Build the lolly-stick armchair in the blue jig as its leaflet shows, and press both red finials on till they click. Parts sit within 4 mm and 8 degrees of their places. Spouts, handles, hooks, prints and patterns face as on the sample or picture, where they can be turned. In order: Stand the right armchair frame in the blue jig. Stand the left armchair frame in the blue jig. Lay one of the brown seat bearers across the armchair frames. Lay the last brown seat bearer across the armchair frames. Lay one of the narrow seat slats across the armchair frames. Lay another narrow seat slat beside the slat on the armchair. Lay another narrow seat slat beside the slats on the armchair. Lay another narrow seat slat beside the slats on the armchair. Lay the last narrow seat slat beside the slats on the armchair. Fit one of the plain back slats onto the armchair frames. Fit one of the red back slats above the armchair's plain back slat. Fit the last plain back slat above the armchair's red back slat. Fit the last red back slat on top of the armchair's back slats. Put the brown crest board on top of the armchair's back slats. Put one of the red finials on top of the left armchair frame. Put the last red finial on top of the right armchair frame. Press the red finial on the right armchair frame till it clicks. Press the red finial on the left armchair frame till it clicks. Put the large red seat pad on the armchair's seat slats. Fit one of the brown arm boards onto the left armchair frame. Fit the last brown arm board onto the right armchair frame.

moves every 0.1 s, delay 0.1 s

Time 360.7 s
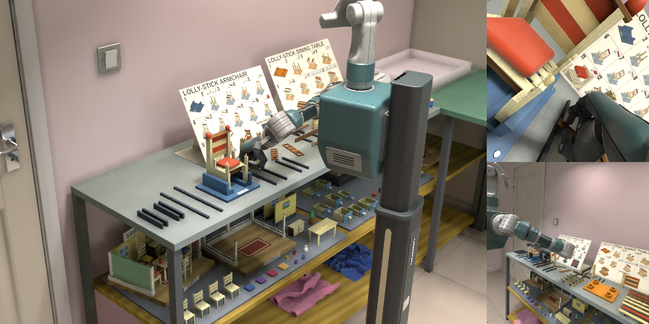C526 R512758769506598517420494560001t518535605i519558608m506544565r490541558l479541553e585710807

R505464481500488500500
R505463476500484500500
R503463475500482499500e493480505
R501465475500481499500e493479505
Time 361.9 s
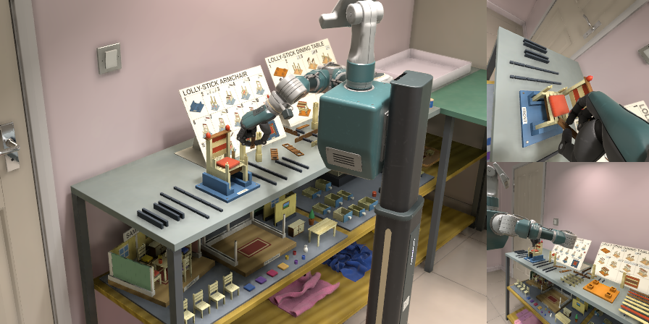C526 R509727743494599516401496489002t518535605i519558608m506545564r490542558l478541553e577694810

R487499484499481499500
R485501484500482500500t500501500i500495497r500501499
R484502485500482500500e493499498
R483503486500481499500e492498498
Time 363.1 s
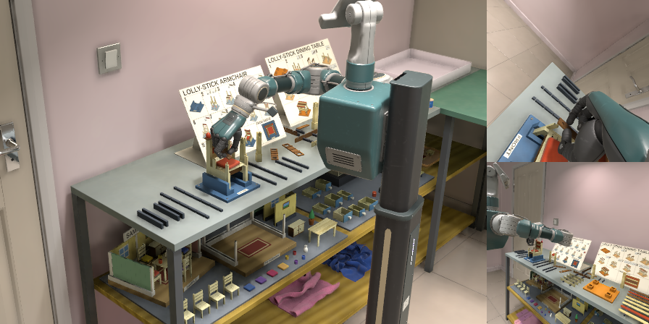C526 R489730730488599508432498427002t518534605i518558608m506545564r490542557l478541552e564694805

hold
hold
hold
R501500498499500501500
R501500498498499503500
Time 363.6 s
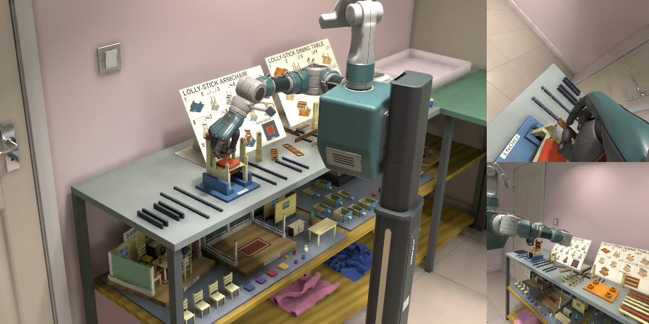C526 R488731730488599508434498425002t518534605i518558608m506545564r490542557l478541552e563694804

R501500499496498504500
R501501499494498506500
R501501500491497508500
R501501499489497510500
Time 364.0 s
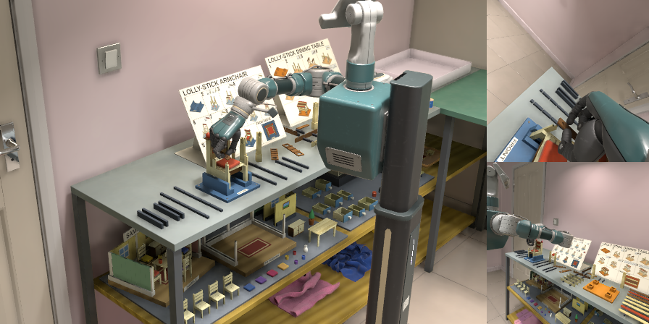C526 R488731730482598502436490424002t518534605i518558608m506545564r490542557l478541552e567697806

R501502500489497510500
R501502499490497509500
R501502499492497507500
R501501499493498506500
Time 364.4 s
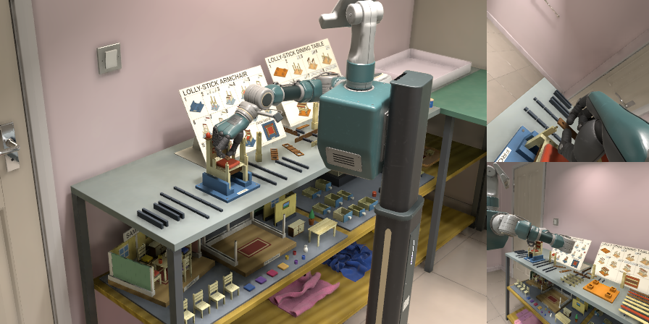C526 R488731730469594486442469424002t518534605i518558608m506545564r490542557l478541552e577703807

R500501499495499504500
R500501499497499502500
hold
hold
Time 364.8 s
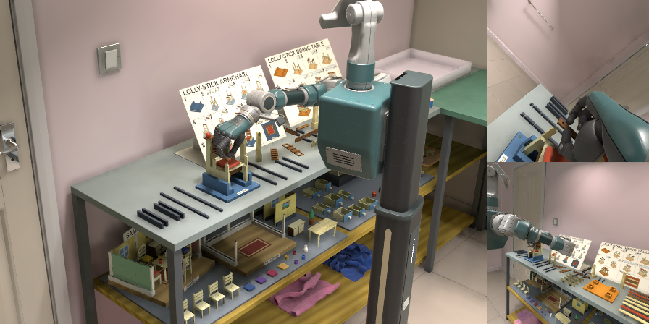C526 R487732730463590478446460426002t518534605i518558608m506545564r490542557l478541552e581706808

hold
R500501498498497499500
R500501498497494499500
R499502498496493498500e497501499
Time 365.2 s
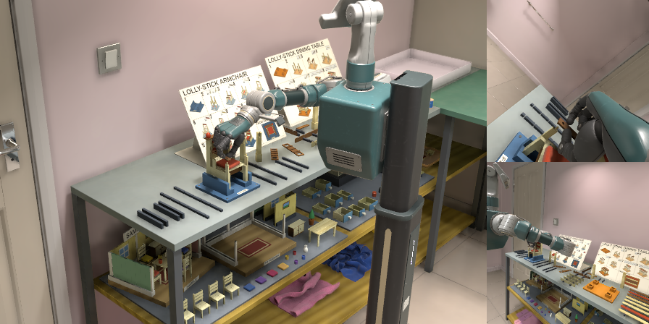C526 R487732730464590476447459425002t518534605i518558608m506545564r490542557l478541552e581706807

R499503498496494497500
R499503498497497498500
R501503498499499500500
R501501499
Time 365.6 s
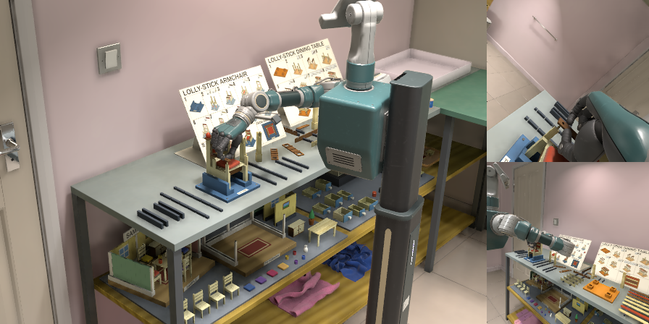C526 R487733729469590469452457424002t518534605i518558608m506545564r490542557l478541552e580707807

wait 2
R500500499
hold
R500501498
R499502498500500499500
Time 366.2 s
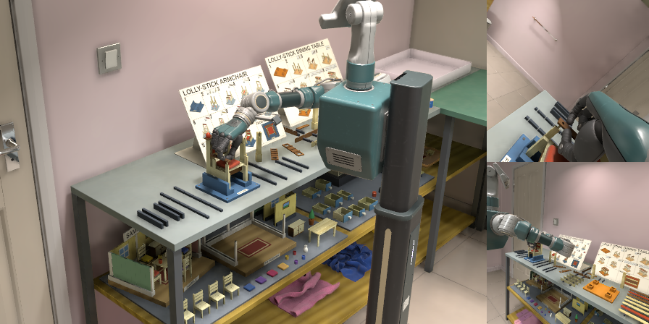C526 R487734729469590469452456424002t518534605i518558608m506545564r490542557l478541552e580708807

R499502499
R500502499500500500500
R501502499
R502502499501500501500
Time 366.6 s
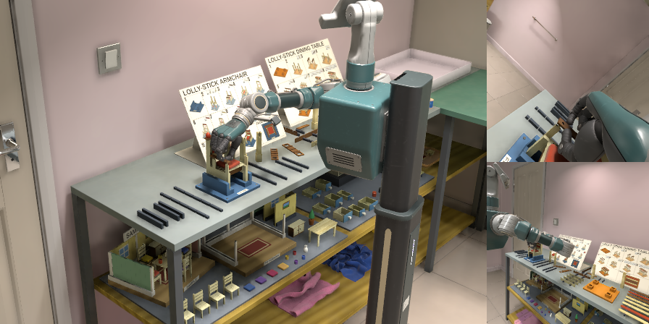C526 R487735729469590468452457424002t518534605i518558608m506545564r490542557l478541552e580708807

R501503499502500502500
R500503498503500504500
R500502497
hold
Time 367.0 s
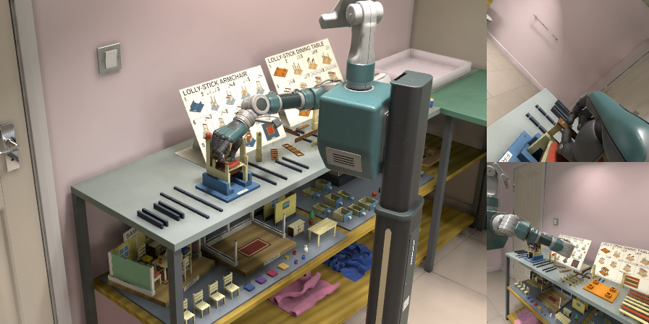C526 R487736729466589470453457423002t518534605i518558608m506545564r490542557l478541552e581708807

hold
hold
Rt500500501i501498498
Rt499500500i500499500
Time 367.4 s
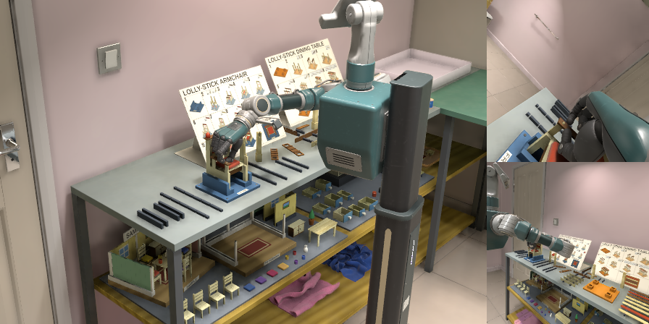C526 R487736729466589471454457422002t518534605i518558608m506545564r490542557l478541552e581709807

Rt500499500i500501500
Rt500498500i500502500
Rt500497501i499503500
Rt500496500i499505500m500500501r500500501l500500501
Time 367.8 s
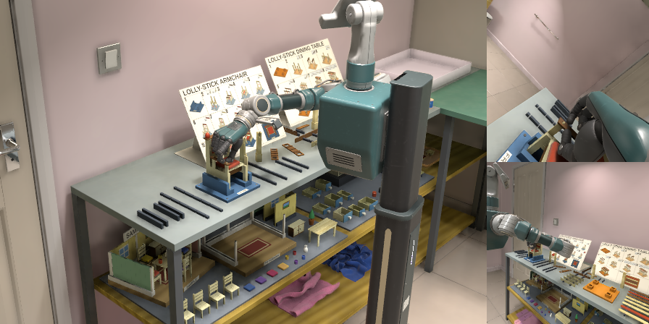C526 R487736729466589471454457422004t518533606i518559608m506545564r490542557l478541552e581709807

Rt500495501i499507500m500499505r500500503l500500503
Rt499497500m500499507r500500504
Rm500499507r500498506l500500503
Rm500500505r500498504
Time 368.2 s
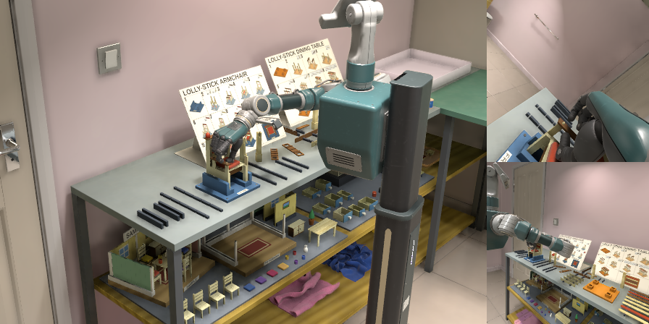C526 R487736729466589471454457422012t518528607i517566608m506544569r490542560l478541555e581709807

Rr500498503l500500502
Rr500500502
R501497499m500500501
R502493499l500499501
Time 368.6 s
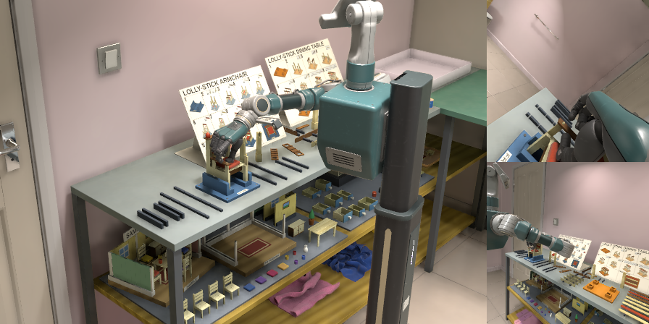C526 R487736729466589471454457422012t517528606i517567608m506543573r490540565l478541557e581709807

R505486500502502499500
R512479502503504499500l501499501
R518475509504508498500
R523476520504512497500
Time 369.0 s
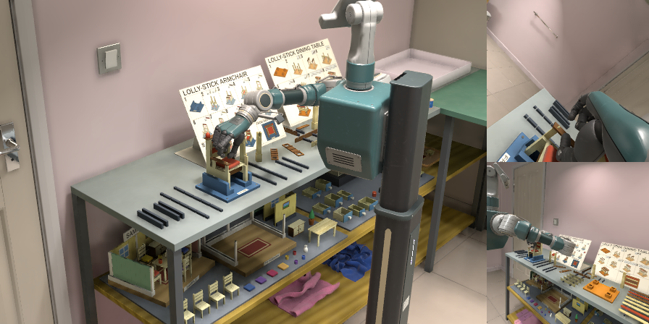C526 R489731730466590474451459423012t517528606i517567608m506543574r490540566l478540558e582705808

R525481530504514497500l500499501
R526486539504515497500e546477509
R525493543504516497500e550477506
R525500545504517497500e552484501
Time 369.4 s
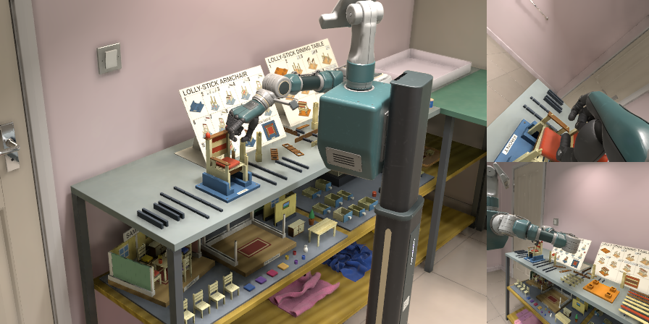C526 R499722743465593486435465432012t517528606i517567608m506543574r490540566l478539559e597695813

R524505545504517497500e550487497
R524508545503517496500e547486494
R524509545503517496500
R524509545503517496500
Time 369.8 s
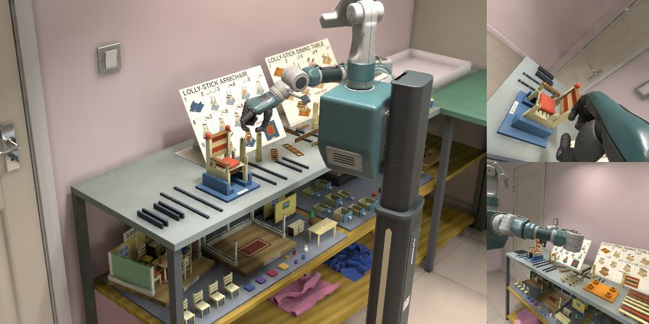C526 R510724764468595499419472449012t517528606i517567608m506543574r490540566l478539560e618689812

R524508545503517496500
R524508546503517495500
R524509546502516495500
R523509546502516495500
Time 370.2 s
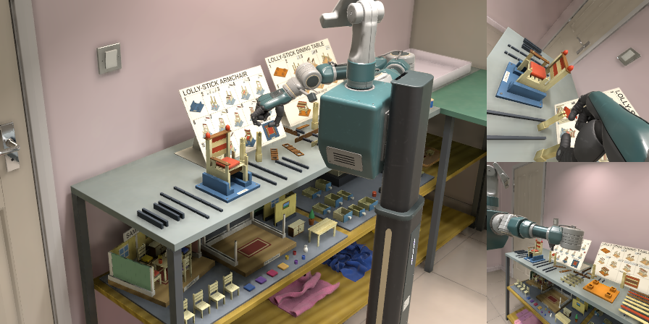C526 R521728784475596510407479470012t517528606i517567608m506543574r490540566l478539560e634683807

R523509546502517495500
R523508546501517495500
R524508546501517495500
R524509546501517495500
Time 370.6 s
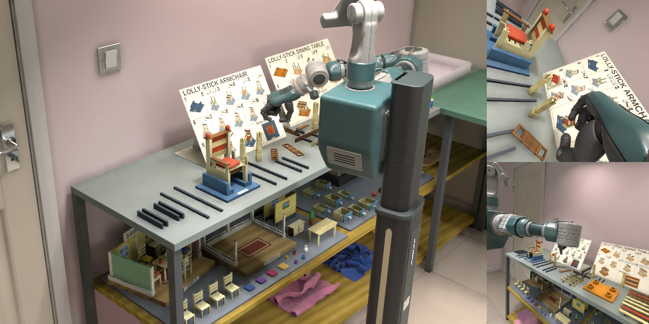C526 R531732805485597517401486493012t517528606i517567608m506543574r490540566l478539560e643678803

R523509546501517495500
R523508547501516495500
R523508547500516495500
R524508547500517495500
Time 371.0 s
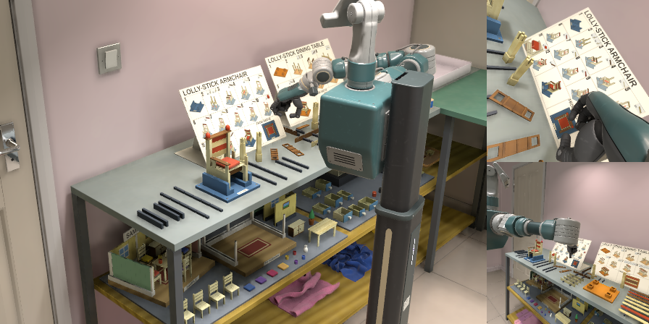C526 R542736825497598520402493517012t517528606i517567608m506543574r490540566l478539560e647675800

R523508546500517496500
R523508545499516496500
R520512540499513496500
R517519532500509497500
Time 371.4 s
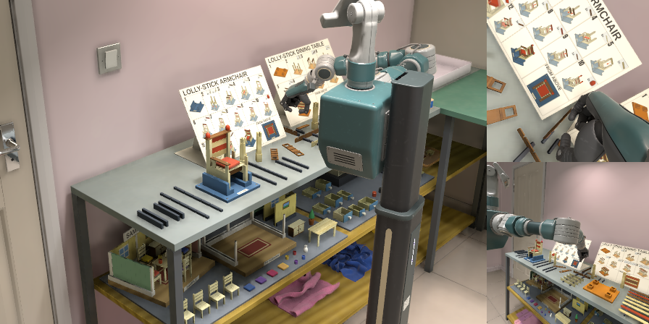C526 R553739846508598517409500541012t517528606i517567608m506543574r490540566l478539560e647675801

R513524523500505498500
R509524515
R506520509501501500500
R504515505
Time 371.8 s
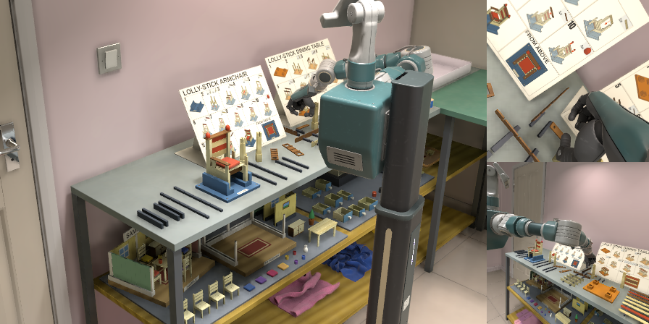C526 R559749857512598515413503549012t517528606i517567608m506543574r490540566l478539560e645677802

R502508502
hold
hold
hold
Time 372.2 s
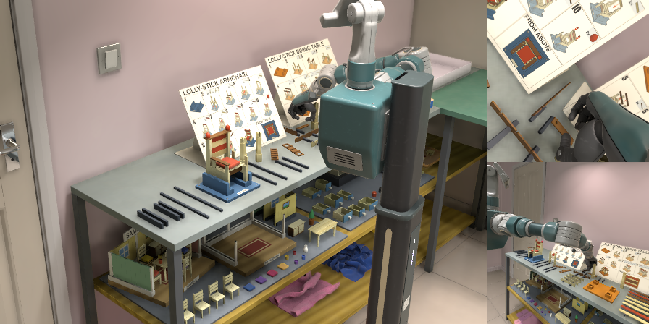C526 R560753859512598516413503549012t517528606i517567608m506543574r490540566l478539560e644678803

hold
R500502500
R499506502
R498510502500499501500
R498512502
